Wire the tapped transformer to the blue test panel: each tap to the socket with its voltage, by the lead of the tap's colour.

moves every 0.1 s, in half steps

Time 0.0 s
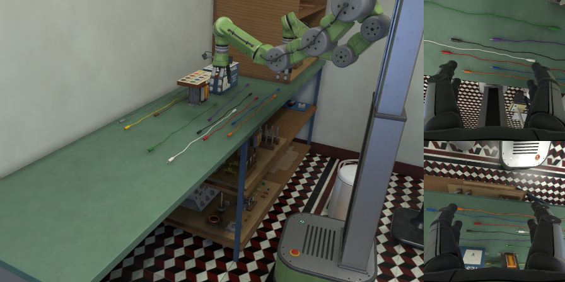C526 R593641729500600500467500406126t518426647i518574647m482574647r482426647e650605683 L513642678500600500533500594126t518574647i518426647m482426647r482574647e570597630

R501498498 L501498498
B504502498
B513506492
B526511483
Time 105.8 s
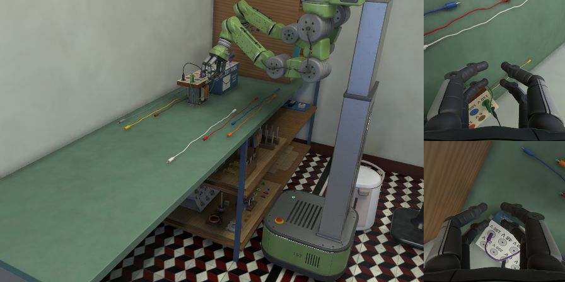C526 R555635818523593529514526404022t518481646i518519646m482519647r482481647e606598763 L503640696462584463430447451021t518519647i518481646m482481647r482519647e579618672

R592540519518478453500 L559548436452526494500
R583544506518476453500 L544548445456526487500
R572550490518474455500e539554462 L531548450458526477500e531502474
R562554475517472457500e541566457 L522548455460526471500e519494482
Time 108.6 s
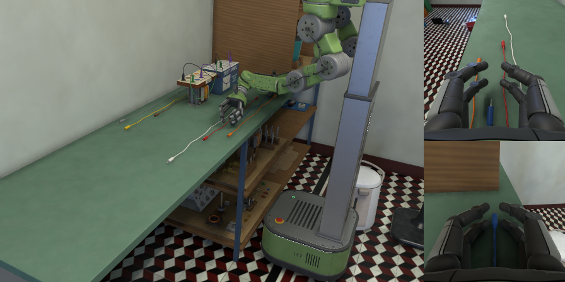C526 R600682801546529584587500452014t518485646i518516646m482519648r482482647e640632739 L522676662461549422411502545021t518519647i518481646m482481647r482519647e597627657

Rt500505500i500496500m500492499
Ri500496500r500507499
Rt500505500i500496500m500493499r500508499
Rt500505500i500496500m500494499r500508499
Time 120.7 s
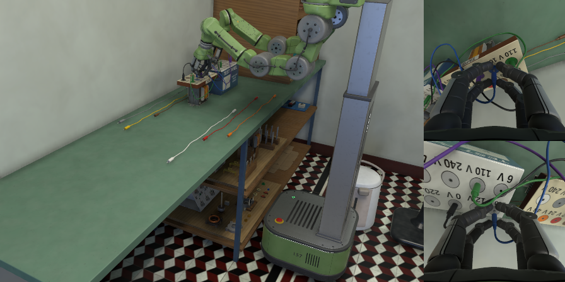C526 R503644789471596504479498402003t518491647i518510647m482511647r482489647e588614761 L487644729482595524416497446003t518510647i518490647m482489647r482511647e559616677

R500504500 L500504500
R503504499 L503504499
R505504498 L503504497r500474487
Rm500469483
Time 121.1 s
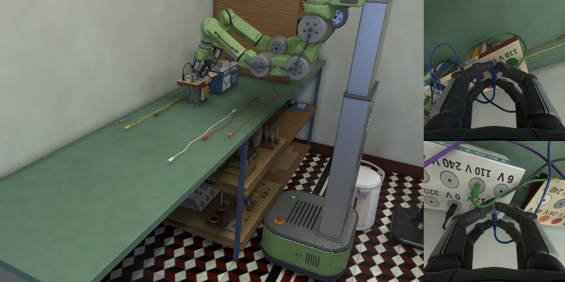C526 R503645789471596505479498402003t518491647i518510647m482511647r482490647e588615761 L487645729481595524416497446003t518510647i518490647m482489647r482511647e559617677

Lm500525486
Lm500526486
Lr500474486
R501504498m500469482r500532482 L501504498
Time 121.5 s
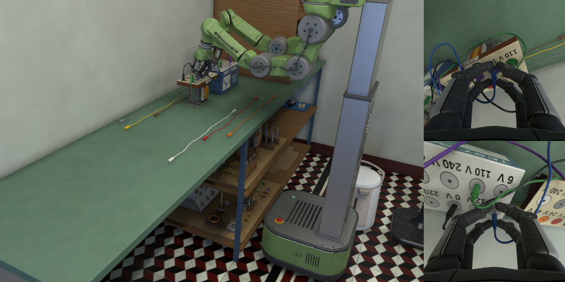C526 R503645789471596505479498402003t518491647i518510647m482511647r482489647e588615761 L487645729481595524416497446003t518510647i518490647m482489647r482511647e559617677

R503508499 L503508499
R503512499 L503512499r500473486
R503516499 L503516499
R500514500r500532481 L501516498
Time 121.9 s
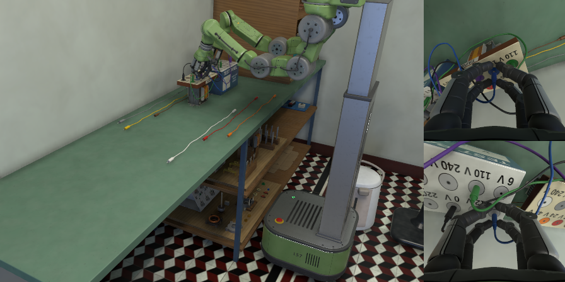C526 R503646788470595505479498402003t518491647i518510647m482511647r482489647e589616761 L488646729481595524416497446003t518510647i518490647m482489647r482511647e560618677

Rm500468482
Rt500505500i500496500m500488495r500513495 Lt500495500i500505500m500511496r500490496
R500506500i500495500m500496499r500504499 Lm500504499r500497499
Rt500505500i500495500m500498500r500502500 L500506500t500495500i500505500m500502500r500499500
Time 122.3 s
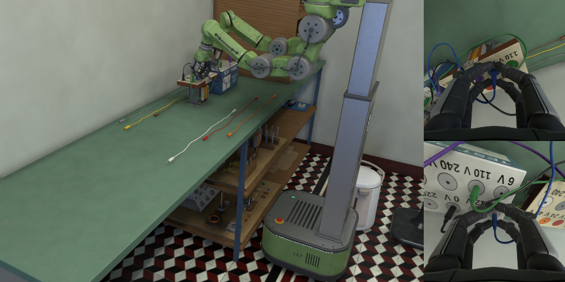C526 R503646789470595505479498402000t518494647i518508647m482511647r482489647e589616761 L487646729481595525416497446000t518507647i518492647m482489647r482512647e560618677

R503504499t500506500i500494500m500499500r500501500 Lt500498498i500504497m500507497r500493497
Rt500494499i500504499m500499499r500500499 L502500501t500497498i500506497m500509497r500491497
R503498499t500490499i500508499m500503499r500497499 Lt500501498i500501498m500505498r500495498
Rm500503499r500496499 L503498497t500506500i500494500m500499499r500501499
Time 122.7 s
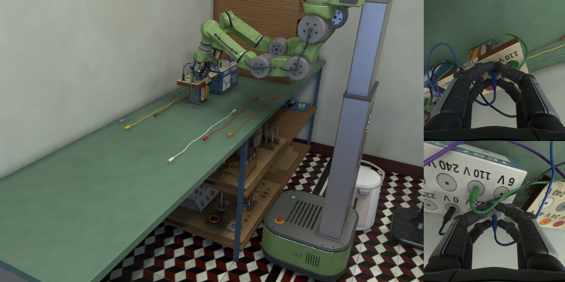C526 R503647789471596504479498402003t518490647i518509647m482513647r482487647e589616760 L487647729481595524416497446000t518506646i518493646m482489647r482512647e560618677

Rm500503499 Lt500509500i500491500m500496499r500503499
Rt500497500m500502500r500498500 Lm500496500r500503500
Rm500501500 Lm500496500r500503500
Lm500498500r500501500
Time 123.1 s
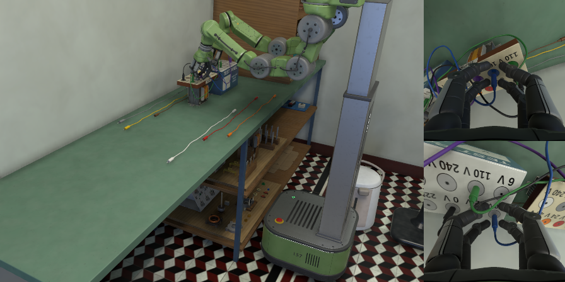C526 R503647789471596504479498402015t518484646i518515647m482515646r482484646e589616760 L487647729481595524416497446014t518515646i518485646m482484647r482515646e560618677

hold
Lm500501500
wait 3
R503498499t500501500
L504498500
R503496499
hold
R503498499 L502498501
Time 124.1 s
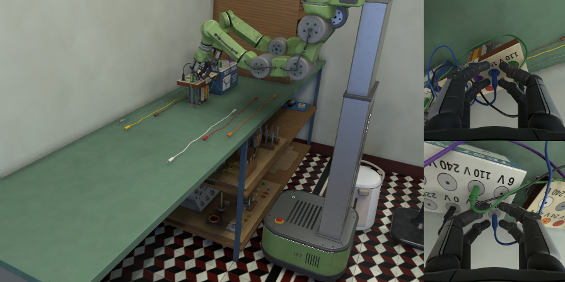C526 R503646789471596505479498402014t518485646i518515647m482515646r482484646e589616760 L488647729481595524416497446015t518515646i518484646m482485646r482515646e560618677

hold
R503498499
R501480498502500501500 L500482500501500498500
R498460499504500500500 L497464503502500495500
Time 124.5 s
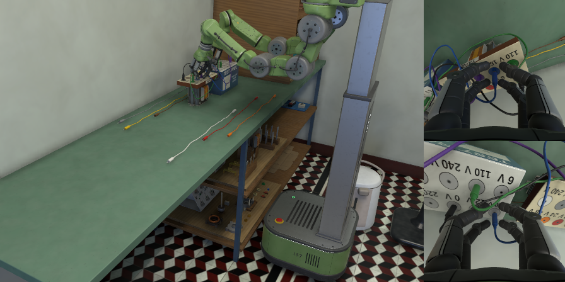C526 R503644789471595505479499402014t518485646i518515647m482515646r482484646e589615760 L487644729483595524416498446015t518515646i518484646m482485646r482515646e559617677

R498464499 L497466503
hold
L503498499498500499500
Rt500501500i500498499m500499500r500501500 Lt500499500i500501500m500501500r500499500
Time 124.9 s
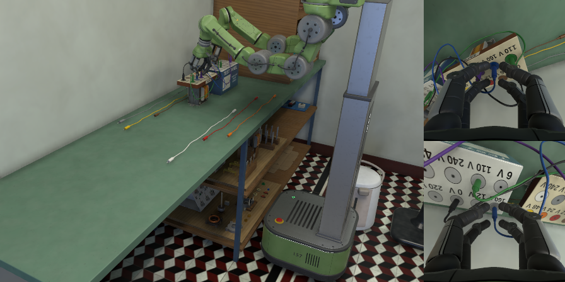C526 R503641789471596506479500402014t518485646i518515647m482515646r482484646e587613760 L487642730484596524416500446015t518515646i518484646m482485646r482515646e557614678

Rt500504500i500494499m500496500r500505500 Lt500496500i500504500m500505500r500496500
Ri500495500
Rt500504500i500496500m500496500r500505500 Lt500496500i500505500m500505500r500496500
Rt500504500i500496500m500496500r500505500 Lt500496500i500505500m500505500r500496500
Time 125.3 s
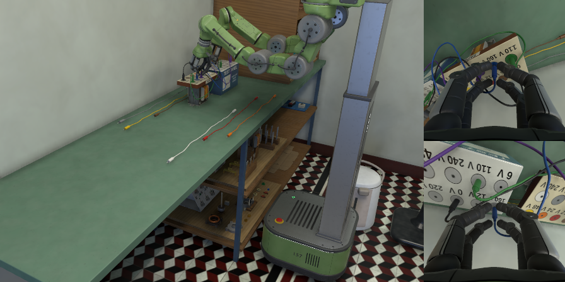C526 R503641789471596506479500402005t518490646i518510646m482512646r482489646e587613760 L487642730484596524416500446006t518511646i518489646m482490647r482511646e557614678

Rt500504500i500495500m500496500r500505500 Lt500496500i500505500m500505500r500496500
Rt500504500m500496500r500505500 Lt500496500i500505500m500505500r500496500
Rt500504500i500495500m500496500r500505500 Lt500496500i500505500m500505500r500495500
Rt500505500i500495500m500495500r500506500 Lt500496500i500505500m500506499r500495500
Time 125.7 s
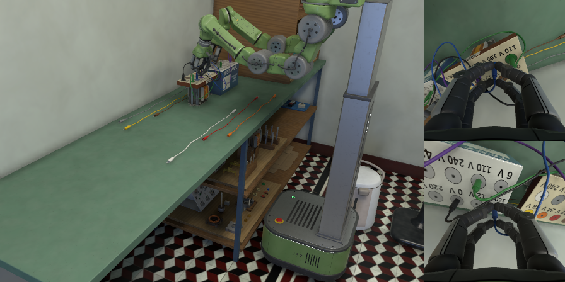C526 R503641789471596506479500402000t518493647i518507647m482509647r482493647e587613760 L487641730484596524416500446000t518507647i518493647m482492648r482510647e557613678

Rt500505500i500494500m500494500 Lt500495500i500506500m500507499r500494500
Rt500506499i500493499m500493499r500507499 Lt500494500i500507499m500504499r500498499
Rt500506499m500492499r500503499 Lt500494499
Rt500511495i500484492m500484493r500516492 Lt500489494i500517491m500518491r500482492
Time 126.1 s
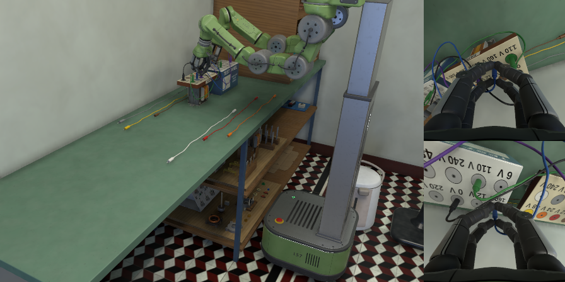C526 R503641789471595506479500402000t518495648i518507649m482508649r482493649e587613760 L487641730484596524416500446000t518505648i518493649m482493648r482510648e557613678

Rt500526485i500464476m500464477r500536476 Lt500475484i500537475m500537476r500462477
R503502499t500538470i500449452m500450454r500552453 L503502499t500470480i500543468m500543469r500456470
R503504499t500542463i500445440m500447443r500554442 L503504499t500475485i500537475m500538475r500462476
R503504499 L504506500t500480488i500532480m500533480r500467481
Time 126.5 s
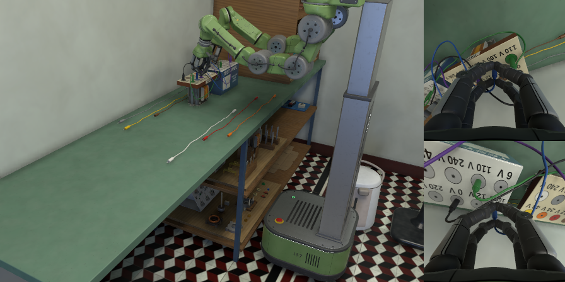C526 R503641789471595506479500402000t518498646i518506648m482505647r482496647e587613760 L487641730484596525416500446000t518504647i518495648m482493648r482509647e557614678

R503510499r500553443 L504510500t500484491i500526485m500527485r500473486
R503514499t500539466 L503514499t500488494i500520490m500521490r500479491
R503520499t500539466 L501520498t500493497i500513494m500515494r500486495
R502526501 L501524498m500514494
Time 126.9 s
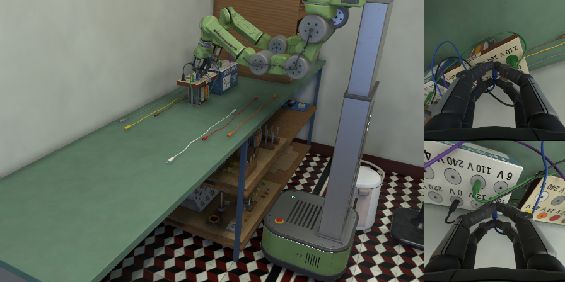C526 R503641788470595507479500402000t518498646i518506648m482505647r482496647e588613760 L487642729483595525416499446000t518505647i518494648m482493648r482509648e558614678

R500530500m500447445 L500528500i500513494
R500532500 L500532500
R500534500r500553444 L498534499
R500538500 L498534499
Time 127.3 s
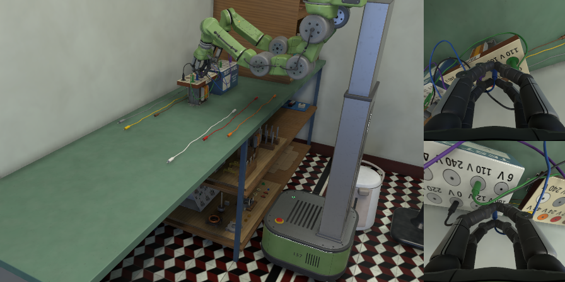C526 R503643789468595507479500402000t518498646i518506648m482505647r482496647e588615760 L487644729482595526416499446000t518505647i518494648m482492648r482509647e558616678

R500540500 Lt500491496i500514494m500516494r500485495
L499532502t500490495i500516493m500517493r500484494
Lt500489495i500517492m500519492r500482493
Lt500488494i500518490m500520491r500481492
Lt500487494i500520490m500521491r500480492
Lt500487493i500521489m500522490r500478491
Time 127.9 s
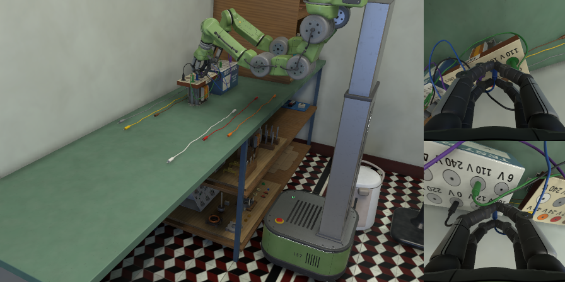C526 R504643789468594508479500402000t518498646i518506648m482505647r482496647e589615760 L488644729482595526416499446000t518505647i518494648m482493647r482509647e558617677

Lt500486493i500522488m500524489r500477490
Lt500485492i500523487m500525488r500476489
Lt500484492i500524487m500526487r500475488
R497530501 L497524501t500483491i500526485m500527486r500473487
R497520501 L497518501i500527485m500528486
R497512501 L497512501t500482490i500528483m500530484r500471485
R497506501i500445441 L500508500t500481490
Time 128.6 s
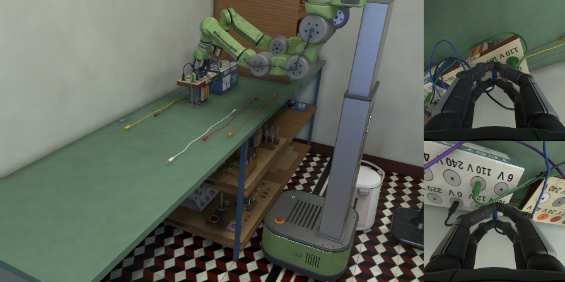C526 R503642789470595507479500402000t518498646i518506648m482505647r482496647e588615760 L487644729483595526416499446000t518504647i518495648m482493647r482509647e558616678

R498506499t500532475i500450455m500454458r500547458 L500508500t500486492i500522487m500524487r500476488
Rt500511491i500474482m500477484r500523484 Lt500498497i500507494m500509495r500491495
Rt500491500i500503497m500504498r500495498 L503508499t500509499i500493498m500495498r500504499
Rt500488501i500509499m500510500r500488500 Lt500510500i500490499m500492499r500507500
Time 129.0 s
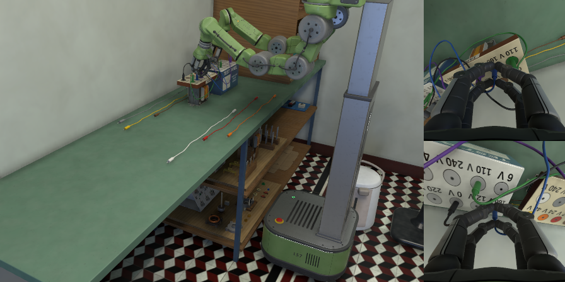C526 R503643789471595506479500402000t518493645i518506646m482507645r482495645e588614760 L487644730484595525416500446000t518509646i518493646m482491646r482510646e558615678

Rt500490501i500510500m500511501r500486501 Lm500491500r500508501
Rm500511502r500486502 Li500494501
Rm500506501r500495501 Lm500498500r500502500
Rm500501500r500501500
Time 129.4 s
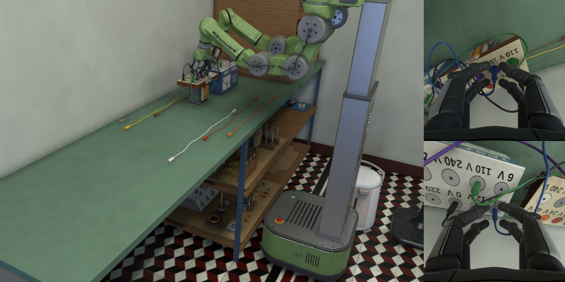C526 R503643789471596506479500402014t518485646i518515646m482517647r482482647e588614760 L487645730484596524416500446013t518515647i518485646m482484646r482516647e558616678

Lm500501500r500499500
R503498499
Rm500499500
hold
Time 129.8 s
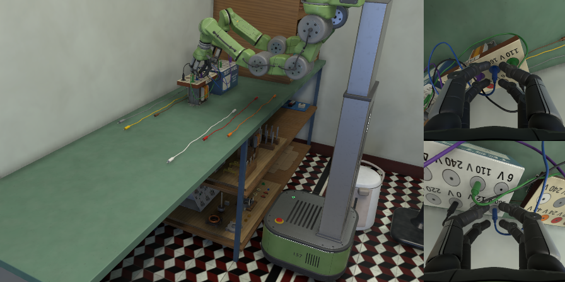C526 R503643789471596506479500402014t518485646i518515646m482516646r482485646e588614760 L487645730484596524416500446014t518515647i518485647m482485646r482515647e558615678

hold
hold
R505476498 L504476495
R510454498t500497500i500503500m500503500r500497500 L506452492t500503500i500497500m500497500r500502500
R512436497t500496500i500504500m500504500r500496500 L508434488t500504500i500496500m500496500r500504500
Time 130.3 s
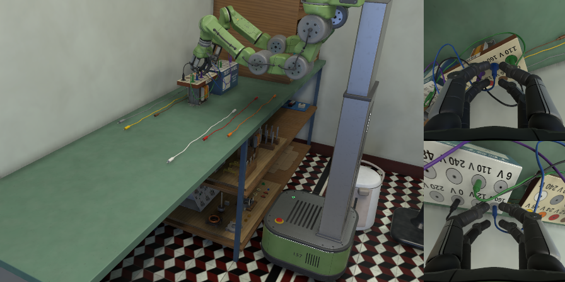C526 R503639789471596506479500402015t518484646i518515646m482516647r482484646e587612760 L487640729484596524416500446014t518515647i518485647m482485646r482516647e558613678

R518434495501498498500 L511432485
R523436488503496497500 L514438473495502502500
R527446479507492494500 L516456459488504503500r500501500
R537470462515484491500 L520490435475506507500
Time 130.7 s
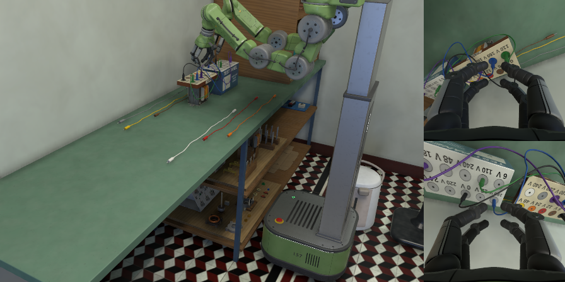C526 R508626786473596508482503402022t518481646i518519646m482519647r482481646e587606759 L490628723483596521415497447021t518519647i518481647m482481646r482519647e558606677

R548492445525474487500 L523522409465510511500
R558512429531468483500 L526546393458512512500
R560518424534466482500 L528552388455512513500
R560524424537464481500 L526556387452512514500
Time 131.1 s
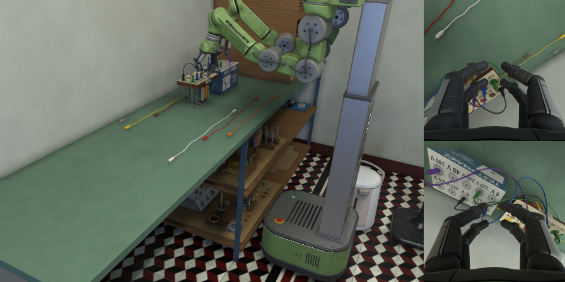C526 R518627774479595523503524403022t518481646i518519646m482519647r482481646e596609748 L494635702475597496413476457021t518519647i518481647m482481646r482519647e569609670

R562526429538464479500 L527556390452512514500
R566534446537468477500 L524554397452514509500
R572542466536472474500 L519546408452516505500
R582552497535478470500 L511534426451518498500
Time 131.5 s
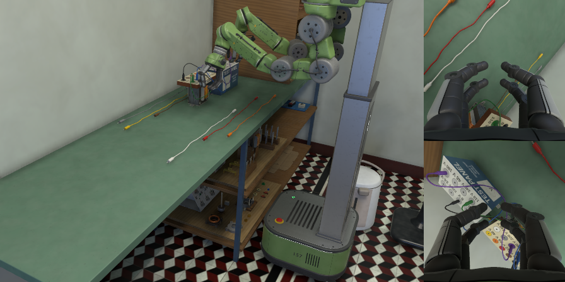C526 R532633763485589543530545416022t518481646i518519646m482519647r482481646e609614737 L498645680467589469412459477021t518519647i518481647m482481646r482519647e581617663

R591562523537482466500 L504524441448520488500
R594568540539486467500 L502516451448522484500
R594572544539488467500 L500512456449522482500
R596570545539488467500 L500512456452520481500
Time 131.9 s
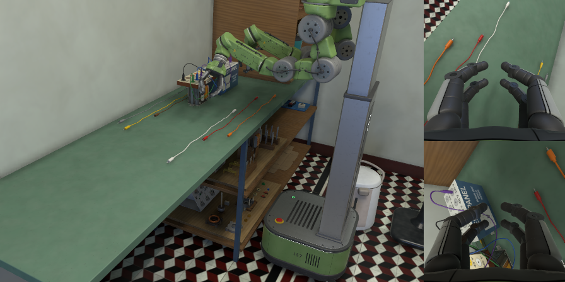C526 R551646769498577564550556434022t518481646i518519646m482519647r482481646e625622736 L498649668468577444406465505021t518519647i518481647m482481646r482519647e583617663

R595568542536488468500 L500514456452520481500
R586562538531492474500 L502516455455520484500
R570554533523494482500 L502514457462518487500
R542532519511496490500 L501508472477510492500
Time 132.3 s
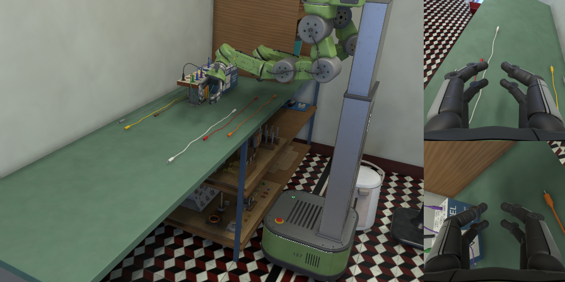C526 R568658778506561579565558451022t518481646i518519646m482519647r482481646e641629737 L498652658468560427405482527021t518519647i518481647m482481646r482519647e583618663

R516512507504500495500
hold
hold
R503498499
